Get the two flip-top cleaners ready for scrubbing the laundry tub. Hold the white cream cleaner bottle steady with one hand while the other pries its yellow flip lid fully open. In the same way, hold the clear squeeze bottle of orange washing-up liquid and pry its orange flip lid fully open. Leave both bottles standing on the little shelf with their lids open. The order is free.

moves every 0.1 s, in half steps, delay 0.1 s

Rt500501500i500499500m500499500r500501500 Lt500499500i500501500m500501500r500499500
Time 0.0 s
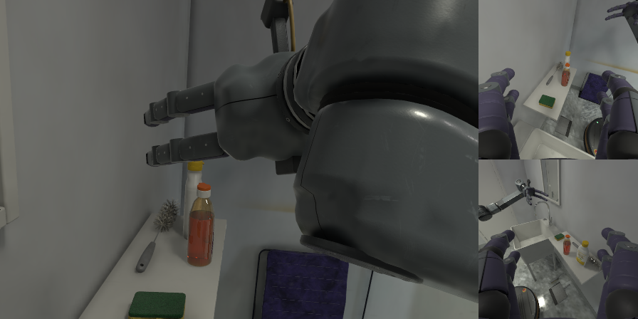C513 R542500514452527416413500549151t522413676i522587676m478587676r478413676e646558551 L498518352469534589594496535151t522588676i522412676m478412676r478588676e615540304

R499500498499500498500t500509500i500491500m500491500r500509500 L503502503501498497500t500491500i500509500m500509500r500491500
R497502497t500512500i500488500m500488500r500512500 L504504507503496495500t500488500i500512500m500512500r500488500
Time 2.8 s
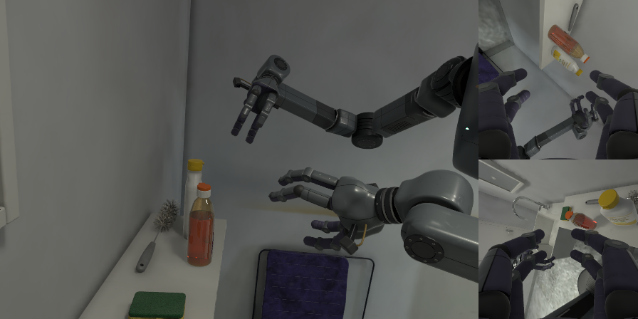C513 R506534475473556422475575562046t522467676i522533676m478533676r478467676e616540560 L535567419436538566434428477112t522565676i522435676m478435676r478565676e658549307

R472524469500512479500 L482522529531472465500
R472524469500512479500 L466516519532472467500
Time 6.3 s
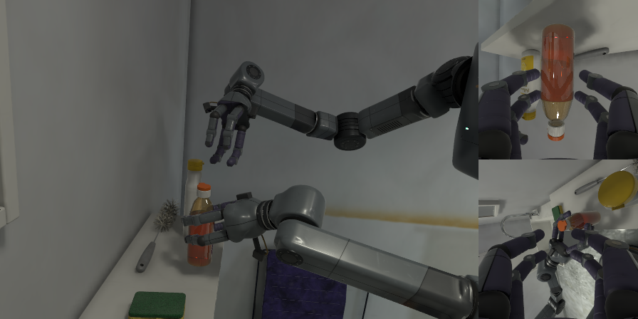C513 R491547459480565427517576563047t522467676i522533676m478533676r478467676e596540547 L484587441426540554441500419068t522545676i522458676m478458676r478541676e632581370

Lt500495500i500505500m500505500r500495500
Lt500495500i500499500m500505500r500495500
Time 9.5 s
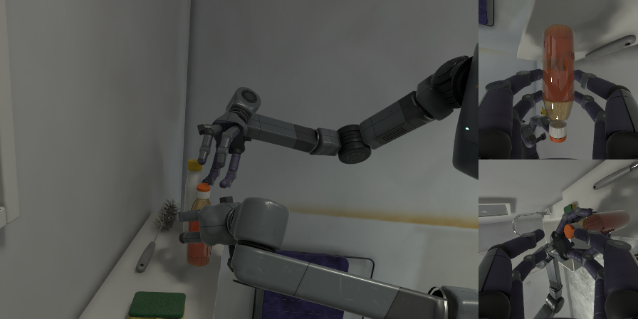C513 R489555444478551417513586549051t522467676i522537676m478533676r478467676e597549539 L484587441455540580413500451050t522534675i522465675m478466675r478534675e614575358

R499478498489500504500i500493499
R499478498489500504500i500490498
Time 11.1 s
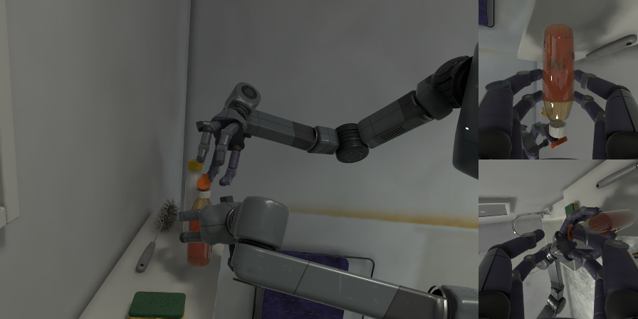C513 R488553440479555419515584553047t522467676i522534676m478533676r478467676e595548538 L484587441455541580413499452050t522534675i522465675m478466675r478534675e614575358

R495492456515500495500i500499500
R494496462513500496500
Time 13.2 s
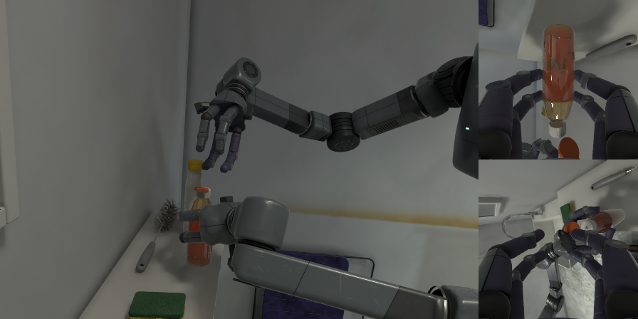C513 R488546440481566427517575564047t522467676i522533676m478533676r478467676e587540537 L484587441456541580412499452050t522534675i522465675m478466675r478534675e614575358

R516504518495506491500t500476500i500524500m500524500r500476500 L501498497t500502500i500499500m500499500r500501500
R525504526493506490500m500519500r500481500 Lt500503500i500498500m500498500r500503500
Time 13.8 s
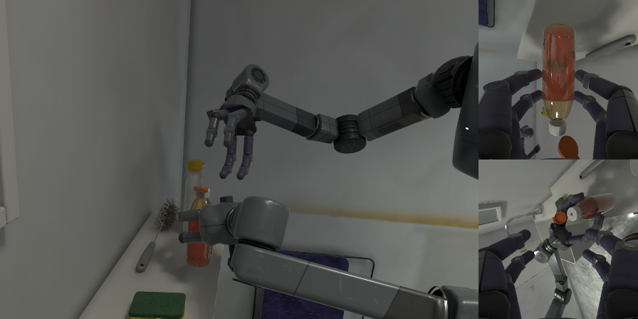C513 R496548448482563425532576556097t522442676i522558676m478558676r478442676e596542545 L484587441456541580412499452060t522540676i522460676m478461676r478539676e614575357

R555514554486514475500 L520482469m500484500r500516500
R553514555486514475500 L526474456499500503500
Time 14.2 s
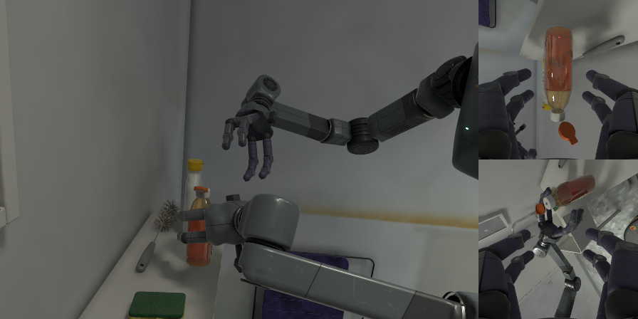C513 R508551461484558420552574543097t522442676i522558676m478558676r478442676e611544554 L488583434455541579413498451098t522559676i522442676m478442676r478559676e618575352

R527518554487512473500 L531430459488498514500
R512520553487512473500 L527416471483494518500e517490459
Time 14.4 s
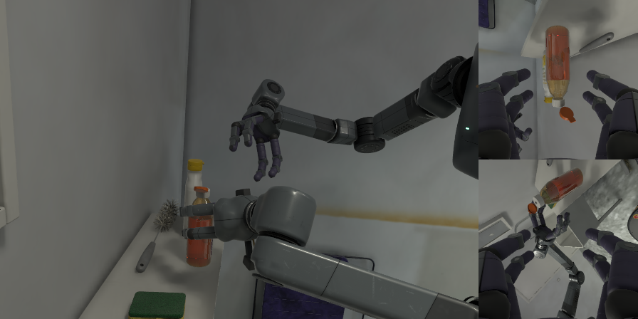C513 R513552467485555418562570536097t522442676i522558676m478558676r478442676e618543558 L491577428453541578413495450100t522560676i522441676m478441676r478559676e622575347

R493520550487510473500 L519402488476492522500e498488467
R476522551489510472500 L513394508468494527500e473482473
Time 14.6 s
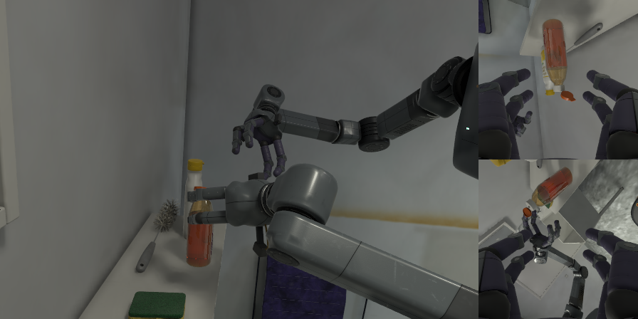C513 R515554473487553416570565530097t522442676i522558676m478558676r478442676e622543560 L494568425448543574415485449100t522560676i522441676m478441676r478560676e624574342

R459526549489512472500 L504394528463494528500e447476483
R446526548489512472500 L499404544460492527500e429474499
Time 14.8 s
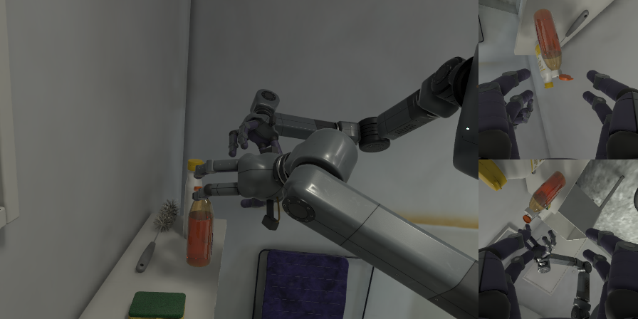C513 R512556478489550414578558524097t522442676i522558676m478558676r478442676e621543559 L496556425441545567419470449100t522560676i522441676m478441676r478560676e621572339

R443526547489510472500 L498422561458492526500e416474518
R441526548491510471500 L500442575455494523500e407474537
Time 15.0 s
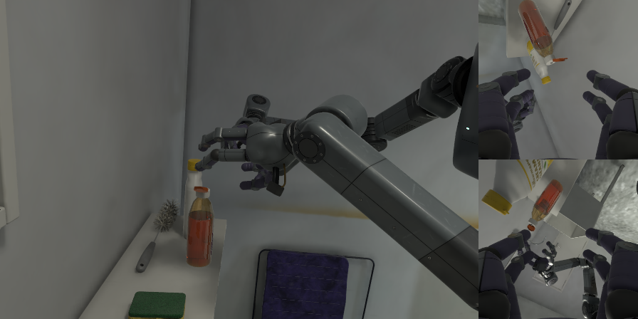C513 R507559484490547412585550517097t522442676i522558676m478558676r478442676e617544557 L496545429434548558425454453100t522560676i522441676m478441676r478560676e613569339

R441526548491510471500 L499464590453494519500
R443522545492510473500 L497484599457494516500
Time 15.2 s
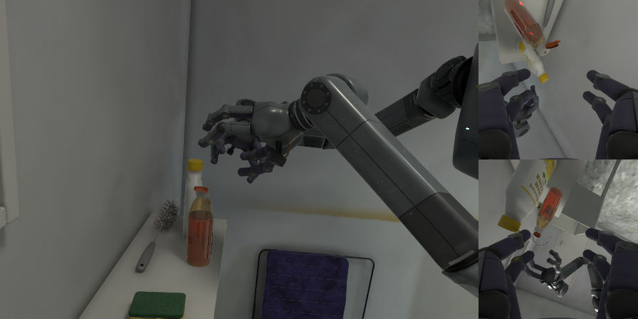C513 R500562489493545411591540512097t522442676i522558676m478558676r478442676e610544554 L495539437428551548431440460100t522560676i522441676m478441676r478560676e603566343

R454518535493508477500 L498498589465496509500e419458550
R468514525495506485500 L501504569474498504500e418434513
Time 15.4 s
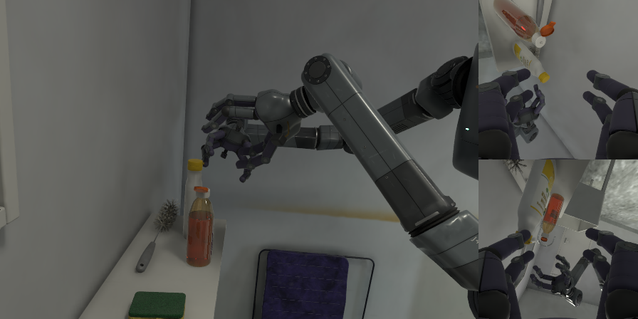C513 R494565494494542409595531508097t522442676i522558676m478558676r478442676e604543550 L495537448424554537436430470100t522560676i522441676m478441676r478560676e593563350

R475512520498506486500 L501506556478498505500e415416497
R474510518498506486500 L500508552478498503500e420412506
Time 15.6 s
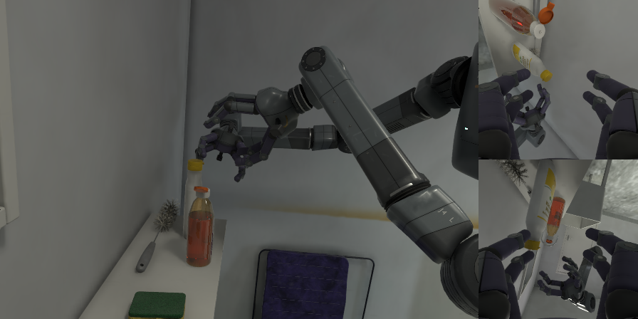C513 R490566497495539408597524505097t522442676i522558676m478558676r478442676e599542548 L495538457422556530438426477100t522560676i522441676m478441676r478560676e584556352

R468514525497504484500 L497512564475500501500e422410533
R461518531494504481500 L496514583471500501500e428410564
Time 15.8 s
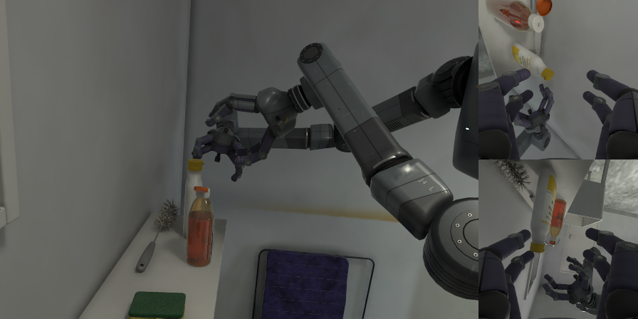C513 R487567499495539408598519503097t522442676i522558676m478558676r478442676e595541546 L495538462421556524439423482100t522560676i522441676m478441676r478560676e575546353

R460518531494506481500 L497514585470500499500e440416582
R465516528497504482500 L500510573474500498500e453420577
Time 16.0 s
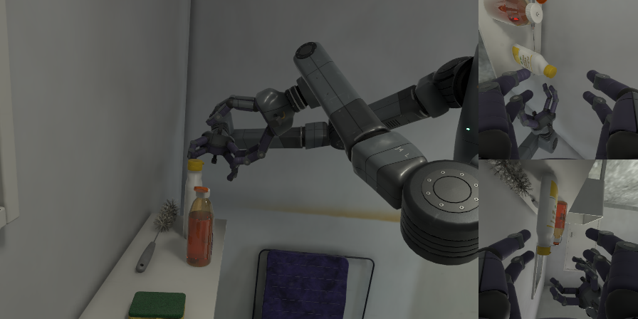C513 R483569503497537407599511501097t522442676i522558676m478558676r478442676e588538541 L494540471420558517440421491100t522560676i522441676m478441676r478560676e567536360

R475510520498504486500 L502506554479500498500e467430563
R483504512500504492500 L502502535487500498500e481450546
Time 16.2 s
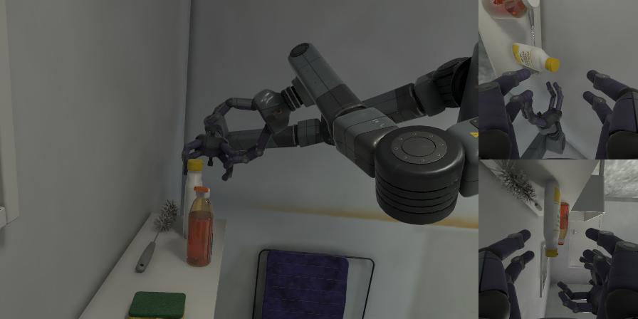C513 R479571506498534406600504500097t522442676i522558676m478558676r478442676e580533536 L494542479421560511440420499100t522560676i522441676m478441676r478560676e561527369

R491502505501502496500 L502500520493500498500e492474528
R496500501 L500500508e497488509
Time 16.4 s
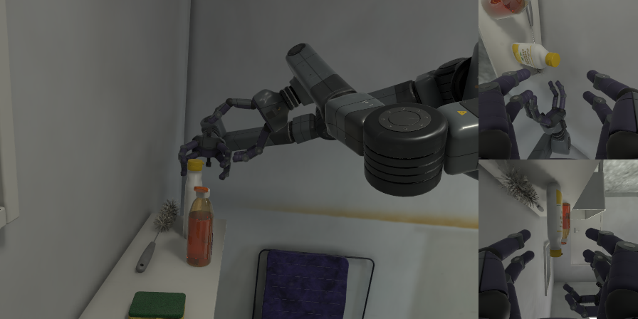C513 R477572508498534406600501498097t522442676i522558676m478558676r478442676e575528531 L494542483421561507439421504100t522560676i522441676m478441676r478560676e559521374

R498500501502500499500 Le500498500
hold
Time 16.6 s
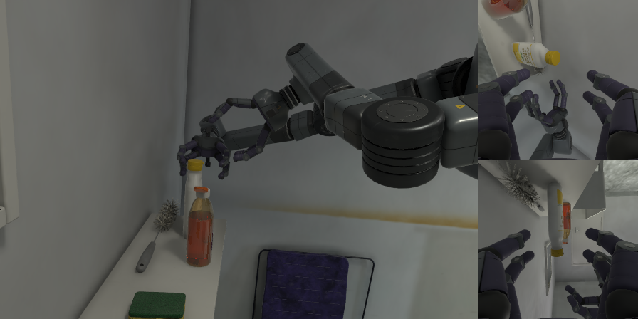C513 R476572508498534406600500498097t522442676i522558676m478558676r478442676e573526529 L494542484421561506439421505100t522560676i522441676m478441676r478560676e558519376

hold
R498506488t500505500i500495500m500495500r500505500 Lt500491500i500507500m500507500r500493500
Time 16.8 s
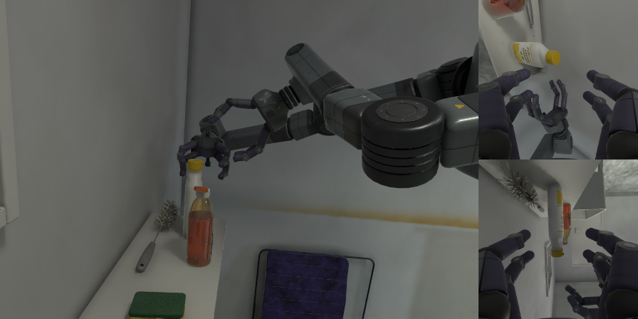C513 R476572508498534406600500498097t522442676i522558676m478558676r478442676e573525529 L494542485421561506439421505100t522560676i522441676m478441676r478560676e559519376

R495512472 Lt500486500i500513500m500512500r500488500
R493520452t500505500m500495500r500505500 Lm500512500r500488500
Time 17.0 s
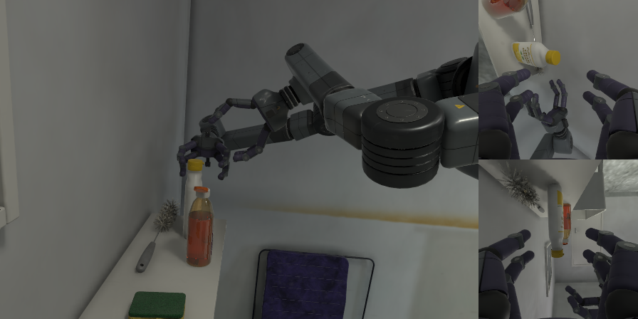C513 R476572507498534406600500498096t522443676i522558676m478558676r478442676e573526529 L494542485421561506439421505098t522558676i522442676m478442676r478559676e559520376

R491524436t500503500i500495500m500495500r500505500 Lt500490500i500512500m500512500r500488500
R490528428t500504500i500495500m500495500r500505500 L498502501t500489500i500512500m500512500r500488500e497492497
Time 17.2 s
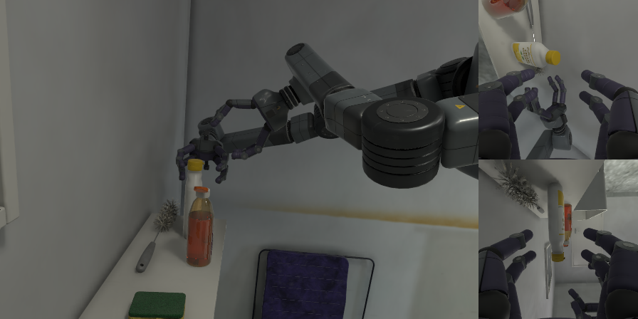C513 R475574502498534406600500498089t522446676i522554676m478554676r478446676e574529528 L494542485421561506439421505078t522548676i522451676m478450676r478550676e559520376

R494526426t500504500i500495500m500495500r500505500 L497504499501500502500t500489500i500512500m500512500r500488500e494484495
R497524430t500504500i500495500m500495500r500505500 L493506498499500504500t500498500i500501500m500502500r500498500e496484493
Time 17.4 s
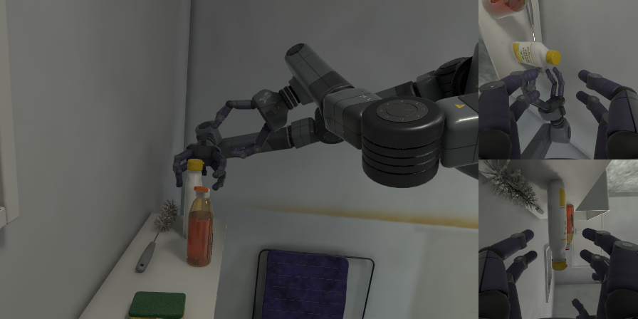C513 R474578494498534406600499498084t522448676i522552676m478551676r478449676e575533527 L494543485421561506439421505067t522543676i522457676m478457676r478544676e558519376

R499522437t500505500i500495500m500495500r500505500 L492510500499500504500t500495499i500508499m500509499r500491499e497486497
R500518454t500505500i500495500m500495500r500505500 L490514501501498504500t500497500i500503500m500504500r500497500e497488497
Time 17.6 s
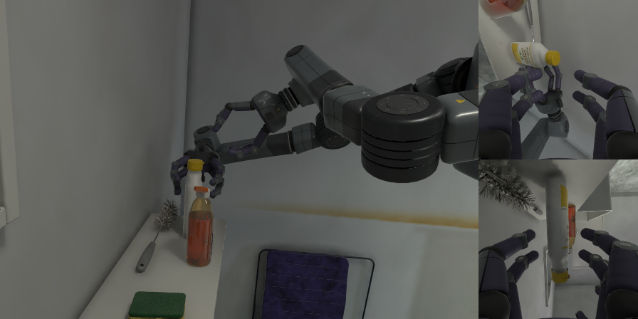C513 R474580486498534406600499498079t522451676i522549676m478549676r478451676e577536526 L493543484420560506440420505055t522537676i522462676m478462676r478538676e558517375

R499510471t500505500i500495500m500495500r500505500 L487514500502498506500m500505500r500495500e496486495
R500504485t500505500i500495500m500495500r500505500 L487516500500500506500t500498500i500504500m500504499r500495499e497488497
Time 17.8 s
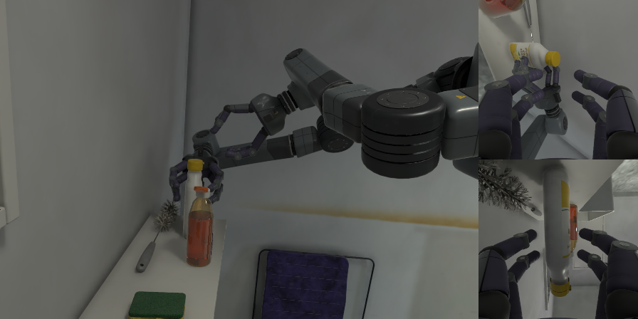C513 R474583480498534406600500498073t522454676i522546676m478546676r478454676e577538525 L492545484419559506442419504051t522535675i522465675m478465676r478535676e557516375

Rt500505500i500495500m500495500r500505500 L487516500499500504500t500490498i500515497m500516496r500484496e497490499
Rt500505500i500495500m500495500r500505500 L487514500501498504500t500497499i500504499m500505499r500495499e497486503
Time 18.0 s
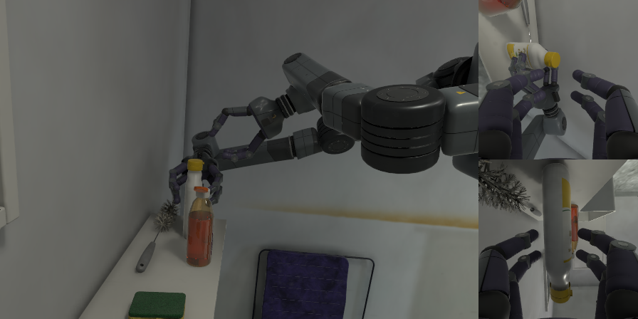C513 R474583479498534406600500498067t522457676i522544676m478543676r478457676e578539524 L490547484418557505444418504049t522534676i522466676m478467676r478534676e557514375

Rt500505500i500495500m500495500r500505500 L489514499502498506500t500501501i500498501m500497501r500503501e497486503
Rt500505500i500495500m500495500r500505500 L490516501500500506500e497488505
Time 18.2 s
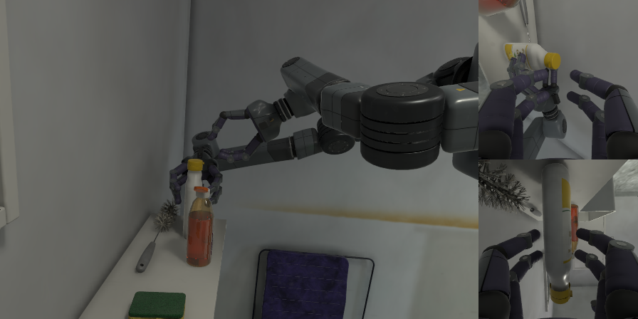C513 R474583479498534406600500498062t522460676i522541676m478540676r478460676e578539524 L488548484417555505445417503035t522528674i522474674m478476673r478525673e557513375

R500500500t500505500i500495500m500495500r500505500 L487516500500500506500e497488505
Rt500505500i500494500m500495500r500505500 L489514499501498504500e497486505
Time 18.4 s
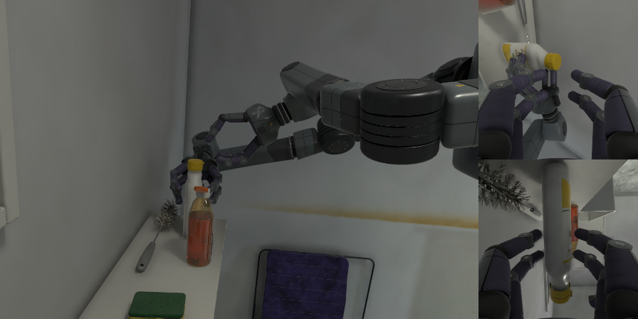C513 R474583479498534406600500498056t522463676i522538676m478538676r478462676e578539524 L487550485415553505447415503044t522532676i522469676m478470675r478531675e556511375

Rt500506500i500494500m500495500r500505500 L491512499501498504500e497486505
Rt500506500i500494500m500495500r500505500 L494506500e497484505
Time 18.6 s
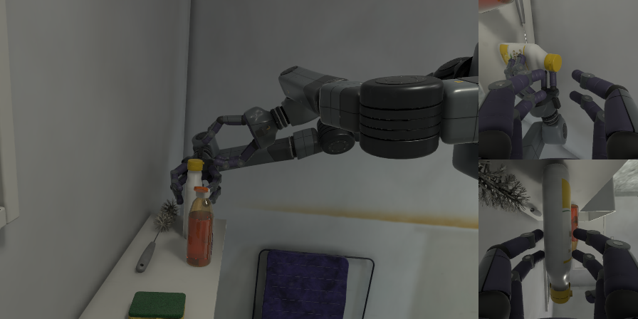C513 R474583479498534406600500498050t522466676i522535676m478535676r478465676e578539524 L486552484414552504448414502046t522533676i522467676m478468676r478532676e556510376

Rt500505500i500494500m500500499r500505500 L496504499e498488501
Rt500501500i500499500m500501500r500505500 Le499492503
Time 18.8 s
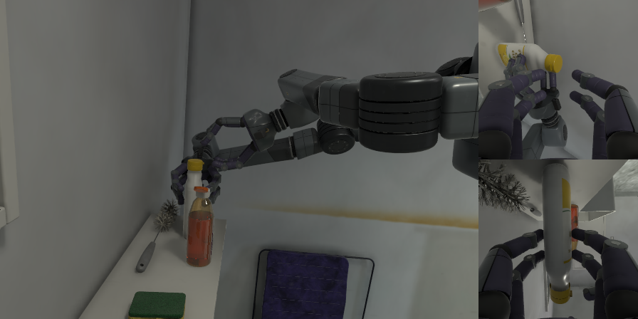C513 R474583479498534406600500498044t522469676i522532676m478533676r478468676e578539524 L485553485414550504450414502046t522533676i522467676m478468676r478533676e556508376

Rt500500499r500505500
R500502500r500505500
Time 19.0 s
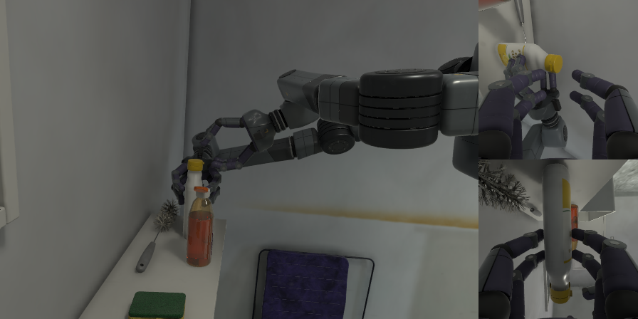C513 R474583479498534406600500498043t522470677i522532677m478534676r478471676e578539524 L485553484414550504450414502046t522533676i522467676m478468676r478533676e556507377

R500504500t500506499i500491498m500494499r500505499
R502504499t500514496i500480494m500483495r500515495
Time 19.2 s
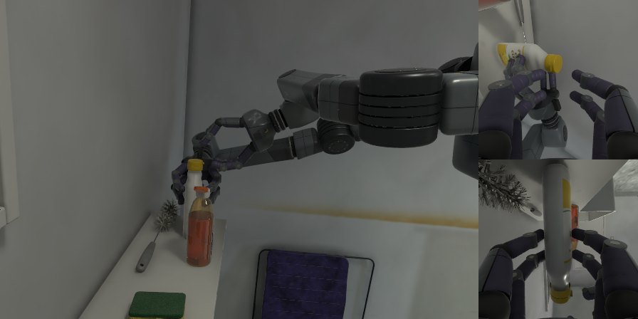C513 R474583479498534406600500498044t522469676i522532677m478535676r478472676e578539524 L485553484414550504450414502046t522533676i522467676m478468676r478533676e556507377

Rt500520494i500471490m500473492r500526490 L499500498501500502500
Rt500521493i500470489m500473491r500528489
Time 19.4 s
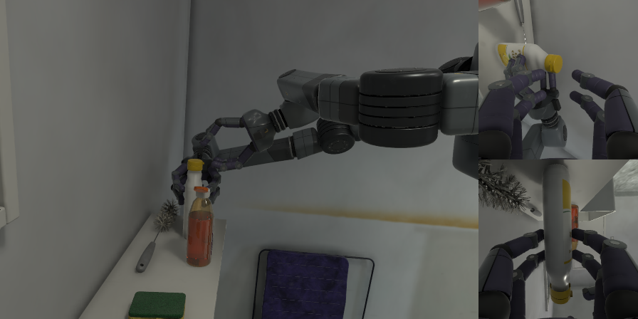C513 R474584479498534406600500498041t522471676i522531676m478533676r478473676e577539524 L485553484414551504450414502046t522533676i522467676m478468676r478533676e556507377

L500500500
hold
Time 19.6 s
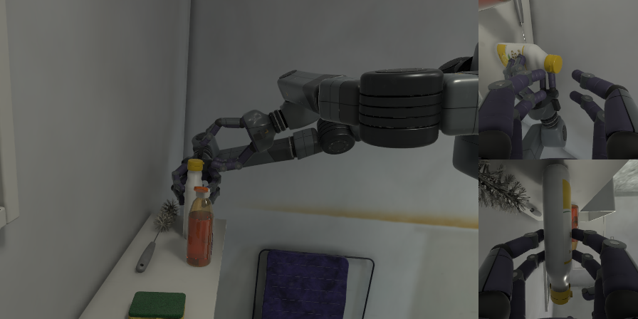C513 R474584478498534406600500498039t522472676i522530676m478532675r478473676e578539524 L484553484413550504450413502046t522533676i522467676m478468676r478533676e556507376

L492502500e499490503
L482504497e497482505
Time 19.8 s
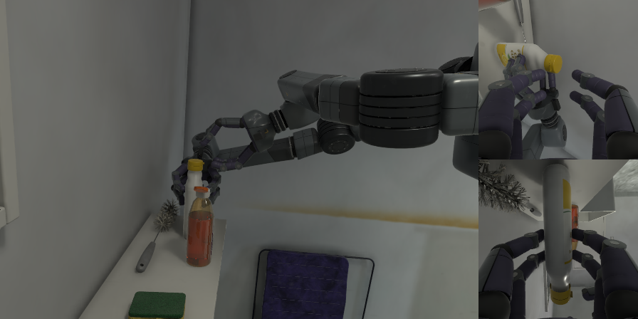C513 R474584478498534406600500498039t522472676i522530676m478532675r478474676e578539524 L485553484413550504450413502046t522533676i522467676m478468676r478533676e556507376

L474504496e497474503
L472502496e497470509
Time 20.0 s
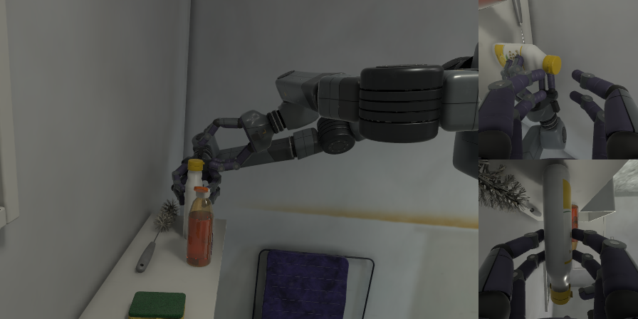C513 R474584478498534406600500498039t522472676i522530676m478532675r478474676e578539524 L483553484413550504450413502046t522533676i522467676m478468676r478533676e555505377

L476496497e497472505
L485490498499500503500e499478503
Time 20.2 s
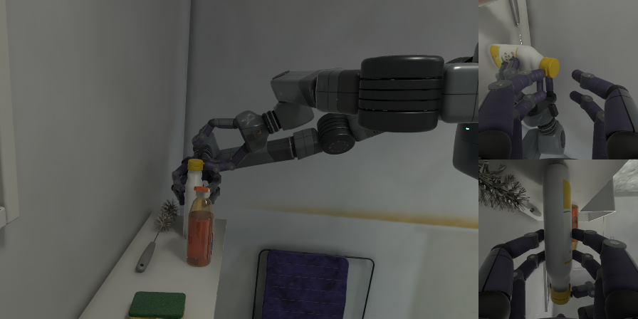C513 R474584478498534406600500498039t522472676i522530676m478532675r478474676e578539524 L479554483413550504450413502047t522533676i522467676m478468676r478533676e555502378

Rr500526490 L491484499499500504500e499476503
R503504501501498502500 L495480497500500506500e499470503
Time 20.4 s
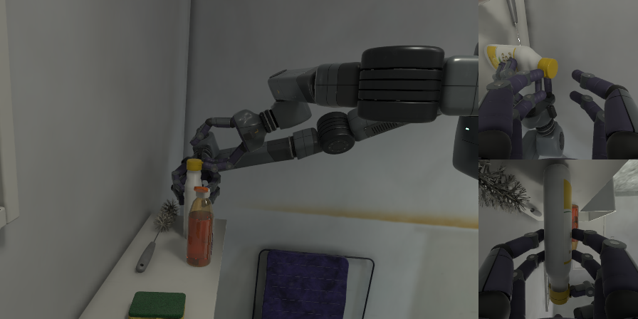C513 R474583479498534406600499498039t522472676i522530676m478531675r478473676e577539524 L478553484413549504451413502050t522533676i522464676m478468676r478533676e555499378

L497478499500500508500i500507499e499470503
L496474499500500508500i500510499e499474503
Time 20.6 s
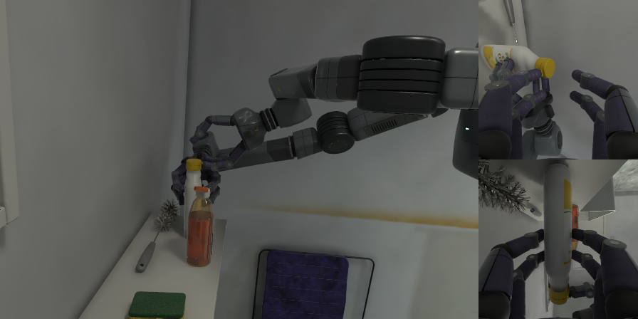C513 R474583479499534406600499498039t522472676i522530676m478531675r478473676e577539524 L478551484412548504452412502054t522533676i522460677m478468676r478533676e555496379

L495474497500500508500i500511498e501470502
L495476497499500509500i500515498e501470504
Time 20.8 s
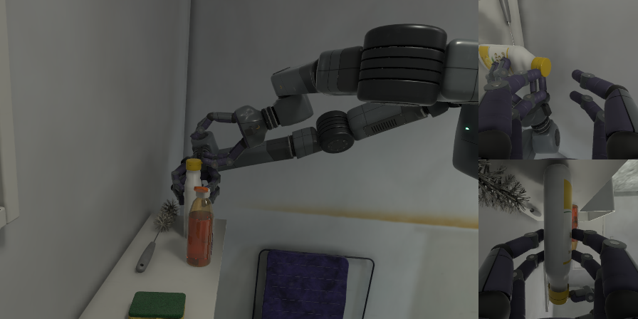C513 R474583479499534406600499498039t522472676i522530676m478531675r478473676e577538523 L478549484411546504454411501056t522533676i522458677m478468676r478533676e555493379

L497476499499502509500i500519497e501470504
Rm500476492r500528489 L497478499i500525496e502474499
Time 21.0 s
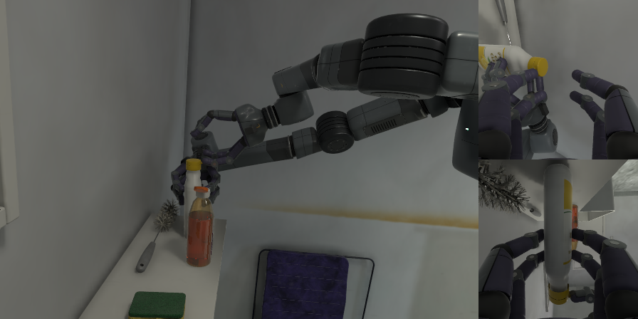C513 R474583479499534406600499498039t522472676i522530676m478531675r478473676e577538523 L478547484410543504457410501061t522533676i522452678m478468676r478533676e555491379

L499480498499500504500i500529494e501482504
Rr500527490 Li500533493e501492502
